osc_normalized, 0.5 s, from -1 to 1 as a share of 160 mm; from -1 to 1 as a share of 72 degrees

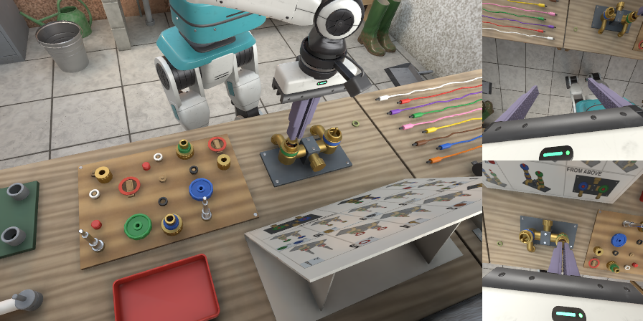R 536 -126 975, 0 0 -100, -28 -96 0, 5. L 342 228 1179, 0 0 -100, 0 -100 0, 128. Base. Camera 771 -459 1429, -43 36 -83, 57 82 6

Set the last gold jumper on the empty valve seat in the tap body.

[-0.001, 0.000, -0.131, 0.000, 0.000, 0.000, 1.00, 0.000, 0.000, 0.000, 0.000, 0.000, 0.000, -1.00, 0.000, 0.000, 0.000]
